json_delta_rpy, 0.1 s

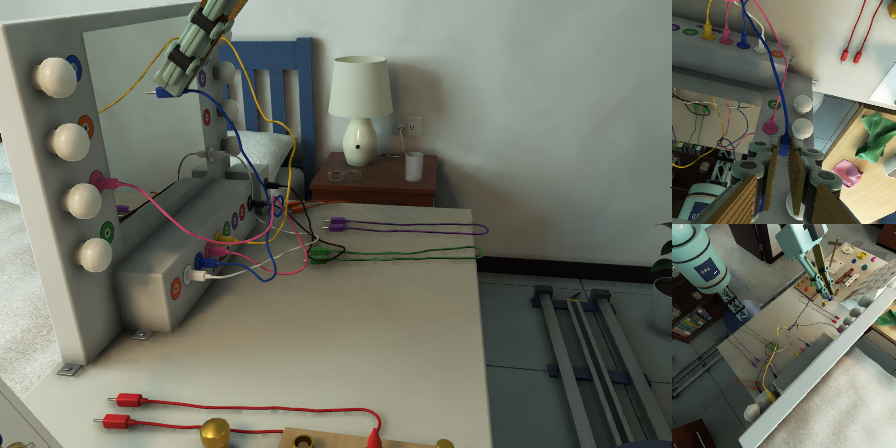R 887 239 379, 63 7 -77, -11 99 0, 12. Camera 585 869 479, 17 -90 -41, -98 -17 -2

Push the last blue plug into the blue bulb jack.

{"arm": {"position": {"x": 12.0, "y": -1.3, "z": 4.3}, "rotation": {"roll": -0.1, "pitch": -0.2, "yaw": -1.8}, "grip": 0.00}}
